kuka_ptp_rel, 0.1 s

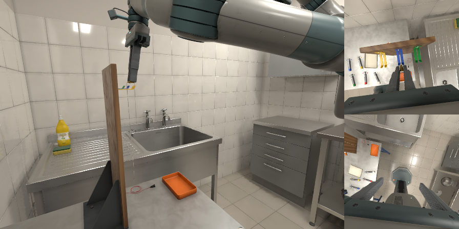R joints 142 10 -86 94 -37 97 -91, 360 54 697, 0 0 -100, 0 -100 0, 128. L joints 111 71 -86 79 -98 115 -89, 547 660 494, 1 17 -99, 100 -8 0, 13. Torso joints 885. Camera -20 871 469, 82 -55 -18, -56 -83 -2

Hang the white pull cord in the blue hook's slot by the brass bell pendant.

L: PTP_REL {A1 -0.01, A2 -0.08, A3 -0.03, A4 -1.19, A5 -0.49, A6 -0.20, A7 -1.20}
L: GRIP(0.0)
